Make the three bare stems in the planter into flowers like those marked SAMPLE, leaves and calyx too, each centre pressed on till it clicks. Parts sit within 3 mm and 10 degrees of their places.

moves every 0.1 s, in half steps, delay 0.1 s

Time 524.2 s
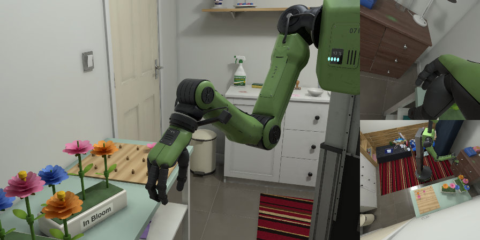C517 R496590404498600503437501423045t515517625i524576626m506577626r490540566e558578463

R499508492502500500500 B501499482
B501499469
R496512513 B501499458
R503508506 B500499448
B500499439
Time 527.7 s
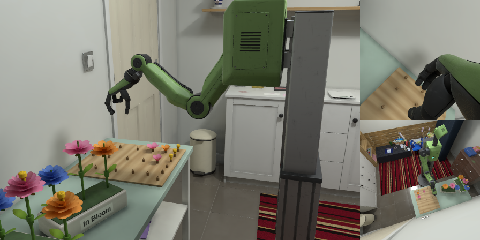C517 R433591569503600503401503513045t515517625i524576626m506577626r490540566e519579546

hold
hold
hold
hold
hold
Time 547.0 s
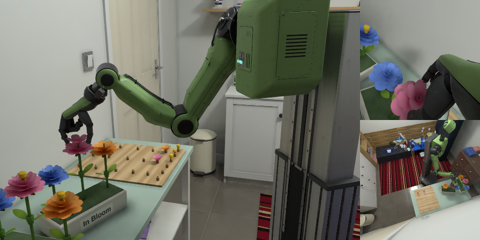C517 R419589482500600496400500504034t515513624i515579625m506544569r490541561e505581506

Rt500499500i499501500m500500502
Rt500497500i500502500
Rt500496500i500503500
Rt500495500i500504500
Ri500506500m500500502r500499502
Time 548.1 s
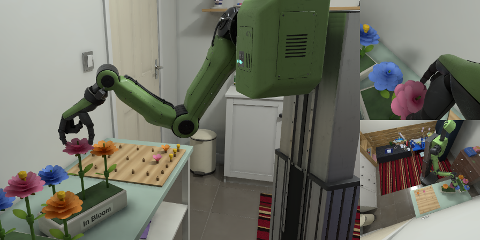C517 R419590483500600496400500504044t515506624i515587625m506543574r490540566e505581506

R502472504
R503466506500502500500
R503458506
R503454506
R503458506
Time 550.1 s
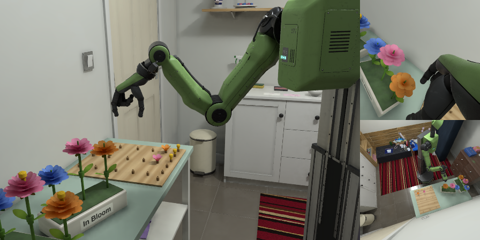C517 R459574506499600496401499512044t515506624i515587625m506543574r490540566e534577518

B454499490
B467498493
B481498495
B494498492
B500498480
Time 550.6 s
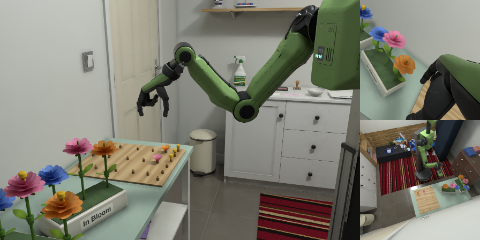C517 R476576511499600496401500515044t515506624i515587625m506543574r490540566e555576523

B501498462
R501504506 B500498447
B501498441
B501498445
B500498459
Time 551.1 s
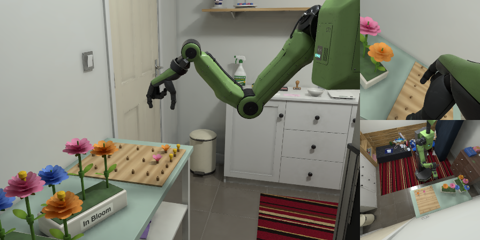C517 R484575537499600496405500531044t515506624i515587625m506543574r490540566e563575536

R499508492 B500498478
B505498488
R498510502 B518498481
R496512502500500500500 B533497466
B546497456
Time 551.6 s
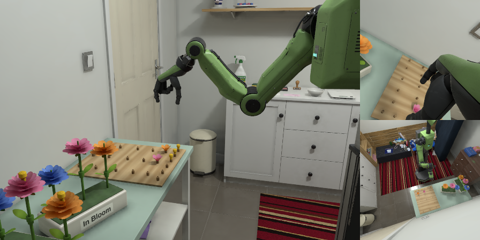C517 R486574548498600497408499540044t515506624i515587625m506543574r490540566e564575540

R490516501 B556496447
R496514502 B562496440
B563496436
B559497440
B552497447
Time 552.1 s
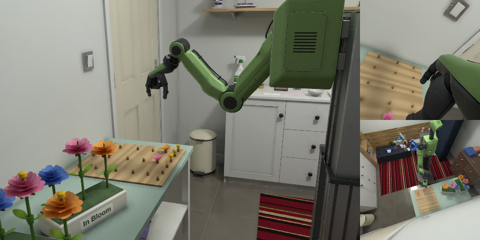C517 R470578589499600497421501561044t515506624i515587625m506543574r490540566e550576561

B541498459
B526499475
R519490494 B511500493
R502496498
hold
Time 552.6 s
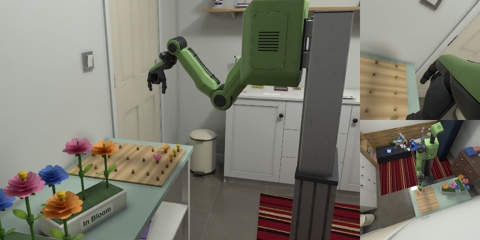C517 R471576602497600497426499568044t515506624i515587625m506543574r490540566e546577569

hold
R509500505
hold
hold
hold
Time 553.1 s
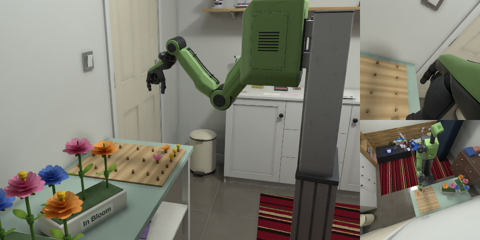C517 R471576602497600497426500568044t515506624i515587625m506543574r490540566e546577569

hold
hold
hold
Rt500498501i501503501m500500505
R506500501t500493501i504509501m499505523
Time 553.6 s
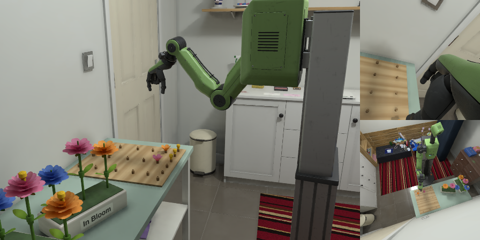C517 R471576602497600497426500568045t515505624i515588625m506543575r490540566e546577569

Rt500487500i506511501m499528544
Rt501485498i506511499m500552543
Ri505509498m501555526
Rm502538507
Ri502506498
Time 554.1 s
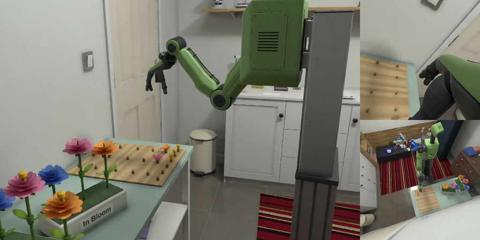C517 R471576602497600497426500568094t515489623i522601626m506597626r490540566e546577569

hold
hold
R507508507t500509501i500497500m500496500
R506518513502500500500t500517501i500489500m500488500
R504532518504498498500t500516501m500488500
R500544520t499513501i500494499m500488500
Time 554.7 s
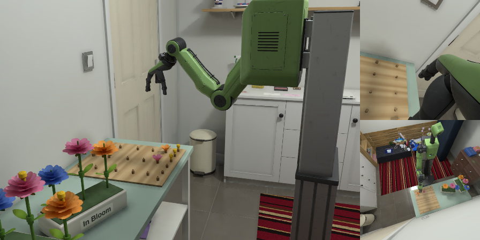C517 R471577603497600498426499568088t516497624i523598627m507601625r490540566e547577569

R501562522502498498500t499507500i500492499m500488500
R501574526504498498500t500505500i500499500m500499500
R505586528504496498500t500507500i500498500m500499500r500500497
R509590527504496498500t500501500i500496500m500496500r500500501
R515596526504496498500t500502500i500497500m500496500r500500499
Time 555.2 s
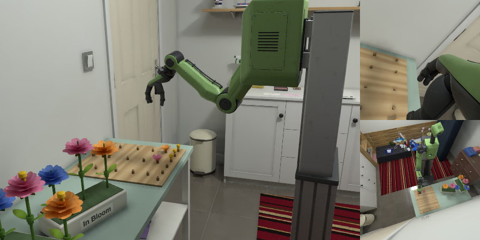C517 R470593608500600501425500566063t515511624i523589626m507589625r490540565e552580568

R519594526504496498500t500498500r500500502
R525594523504496498500t500501500i501500500m500499500
R531596520504496498500t500498500i500498500m500498500r500500501
R534592518504496498500
R534584516504496498500i500498500
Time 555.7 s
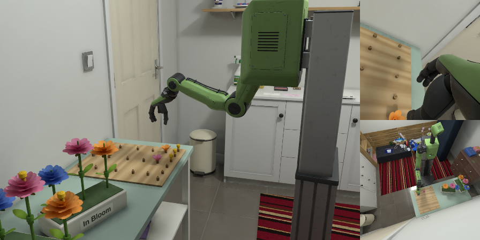C517 R474618613504600504423500564058t515512625i524585626m506584626r490540566e561584567

R532570514
R530556510502498500500
R525538507502498500500
R521526505
R513512504
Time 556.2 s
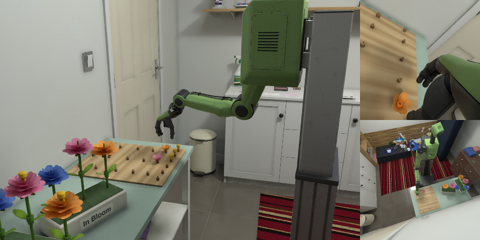C517 R481635616506600507421500562058t515510624i524584626m506583626r490540566e568586566

R506504503
hold
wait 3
R504498500
hold
R504498501
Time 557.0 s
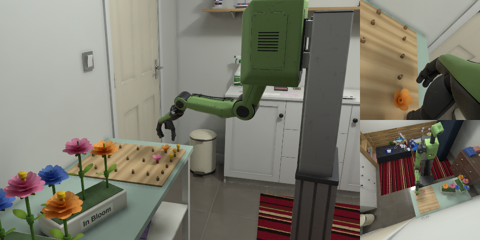C517 R481637616506600507421500562058t515510624i524584626m506583626r490540566e568586566

R504498501
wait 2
R504506500500498500500
R502516498500496500500
R499526494500494500500
R499532492500494500500
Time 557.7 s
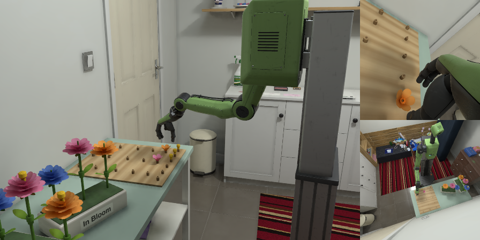C517 R481640615506600507420500560058t515510624i524584626m506583626r490540566e567587565

R499532494
R501526496500496502500
R502520498
R506518499500498500500
R504516501
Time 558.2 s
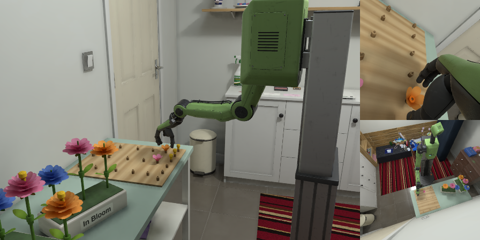C517 R480646614505600508418500558058t515510624i524584626m506583626r490540566e566587564

R504516501
R504514500
R506512499500498500500
hold
R504502501
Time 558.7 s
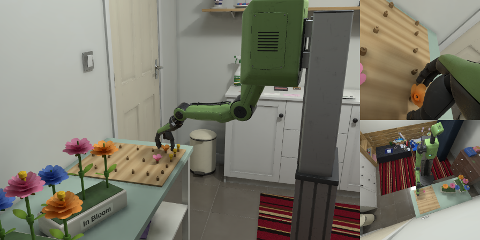C517 R480650614505600508418500557058t515510624i524584626m506583626r490540566e565587563

hold
Rt500508500i500492500m500491500
Rt500501500i500499500m500499500
Rt500503500i500499500m500499500r500500498
Rt500504500i500495500m500494500r500500499
Rt500504500i500495500m500494500r500500501
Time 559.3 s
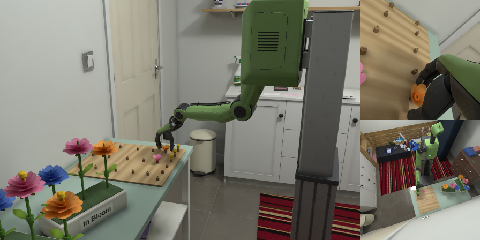C517 R480650614505600508418500557052t515514625i524581626m506580626r490540565e565586563

Rt500504500i500495500m500494500r500500501
Rt500504500i500495500m500497500
Rt500504500
Rt500502499i500498499m500498499
Rt500503499i500498499m500498499r500500498
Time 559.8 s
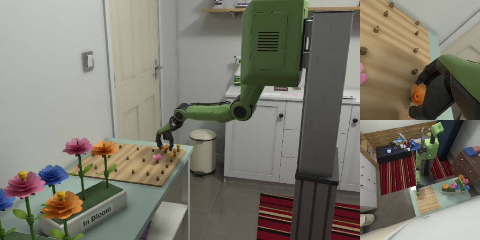C517 R480650614505600508418500557036t515521624i524572625m506572625r490540566e565586563

R504496501t500501500i500500499m500499500r500500499
R504492501i500500501m500501500r500500501
R506488501t500501500m500499500r500500501
R506486501500502500500t500502500r500500499
R504484501i500498500r500500497
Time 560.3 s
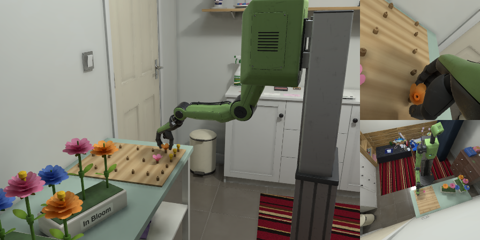C517 R480648614505600508418500557034t515522624i524572626m506571625r490540566e566587564

R502478502i500499499
R502466502500502502500
R504454500m500501500
R497440494
R484426488500498500500r500500501
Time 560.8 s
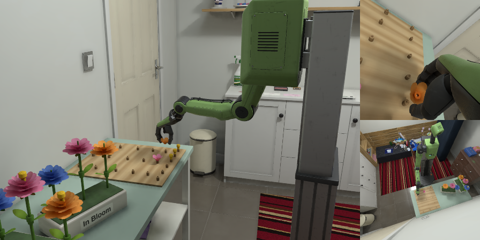C517 R479638614505600508419499558032t515523624i524571625m506571625r490540563e567587564

R475412479500494500500
R470404471500492498500
R474402467500490498500
R477400465500490500500
R485404464500490500500
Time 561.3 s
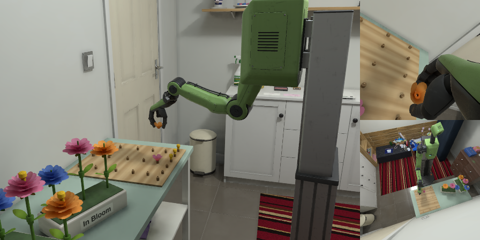C517 R472615606505600508415500552033t515523624i524571625m506571625r490540564e560585563

R491404463500490500500
R499406462500490500500r500500501
R503412461500490500500
R508422465500490500500
R510436470500492498500
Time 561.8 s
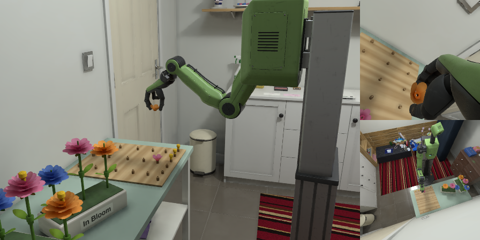C517 R470593598503600509411499545033t515523624i524571625m506571625r490540565e553583561

R511452478500494498500t500499500
R510466483
R509480489500498500500
hold
hold
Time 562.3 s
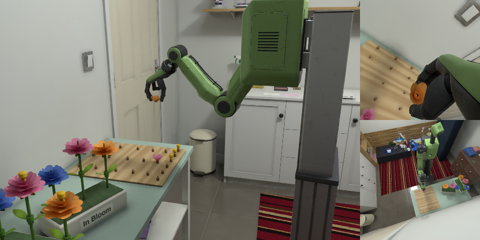C517 R472583593503600509409499542033t515523624i524571625m506571625r490540565e549582560

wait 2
R504500500500500500500
B500500503
B500500513
B500500527
R500500500 B500500542
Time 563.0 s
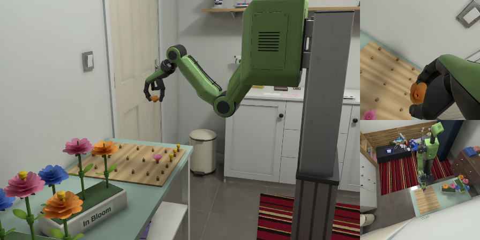C517 R470583591503600509408500540033t515522624i524571625m506571625r490540565e548582560

R500502498 B500500555
B500500565
B500500572
R504500500 B500500577
R504500500500500500500 B500500579
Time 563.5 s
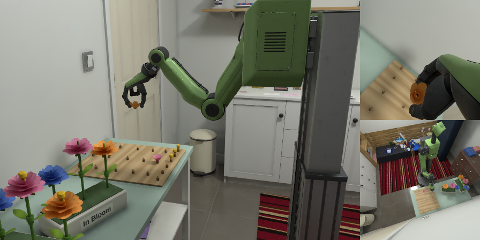C517 R451583564501600509402500519033t515522624i524571625m506571625r490540565e535582551

B500500578
B500500573
B500500567
B500501557
R504500503 B500501545
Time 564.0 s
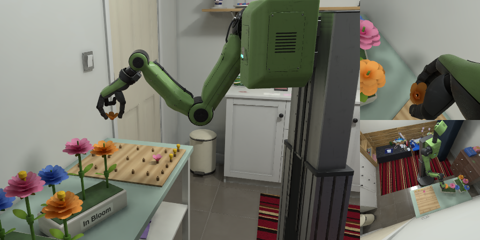C517 R437583527499600509400500493033t515522624i524571625m506571625r490540565e520582536

B500501531
R503500506 B499501515
hold
hold
hold
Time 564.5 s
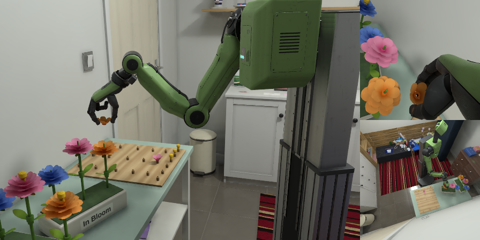C517 R434583516498600509401500485033t515522624i524571625m506571625r490540565e516582530

hold
hold
hold
R504500501 B500500500
R506502499500498498500
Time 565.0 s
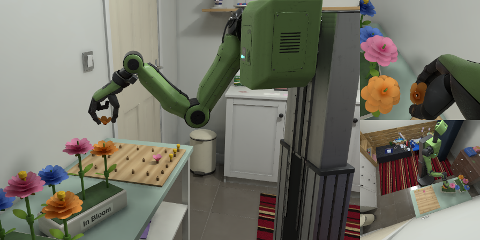C517 R434583516498600509401500485033t515522624i524571625m506571625r490540565e516582530

R507506493499496494500
R508510481499496490500
R508516471498494486500
R509520461498490482500
R506520455498486484500
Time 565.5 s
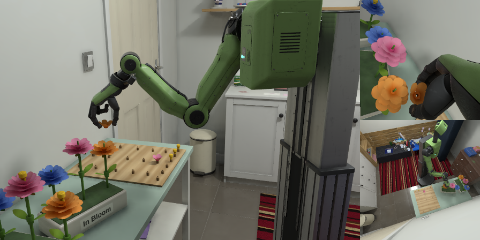C517 R436586510508599508402509480033t515522624i524571625m506571625r490540565e514580525

R501524458499486490500
R498530470500488496500
R500530484500492500500
R503524494
R504514498
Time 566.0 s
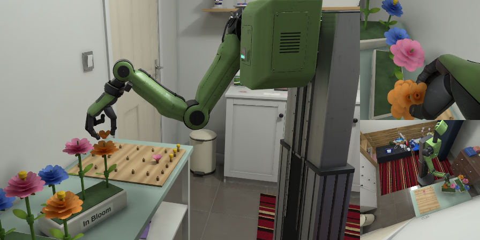C517 R435593504512599509405514471033t515522624i524571625m506571625r490540565e515580520

hold
hold
R504500500
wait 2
R504502500
R504502498
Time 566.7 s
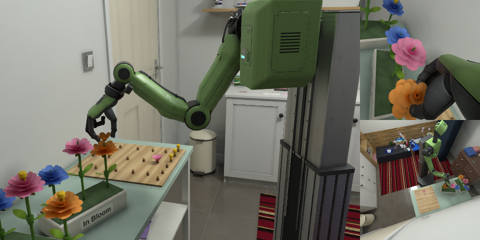C517 R435594504512599508405514472033t515522624i524571625m506571625r490540565e516581520

hold
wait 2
R502502498
R500506498
R500508498500502500500
R502510500
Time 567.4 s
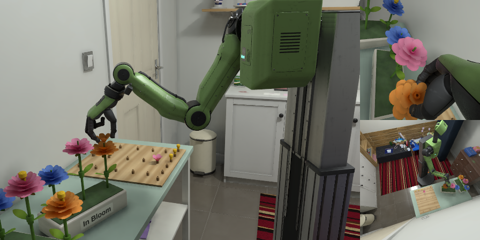C517 R435595503512599508405514472033t515522624i524571625m506571625r490540565e516581520

R502510500
R502508500
R502508500
R502508500
R504506500
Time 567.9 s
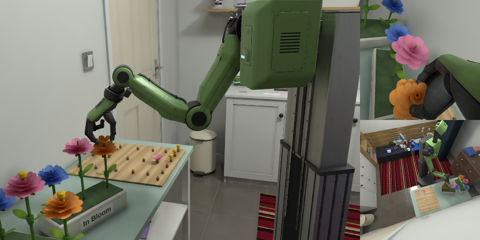C517 R434597503512599508405514472033t515522624i524571625m506571625r490540565e516581521

R504504500
hold
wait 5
R504502498
hold
hold
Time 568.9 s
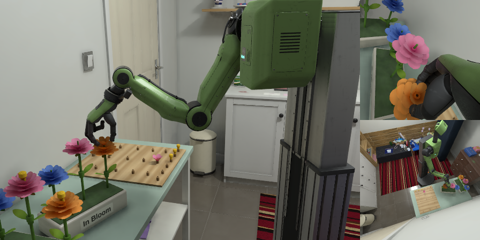C517 R435597503512599508405514472033t515522624i524571625m506571625r490540565e517581521

hold
R504500500498502500500
R502500502498504500500
Rt500499500i500502500m500501500
Rt500496500i500504500m500504500r500500501
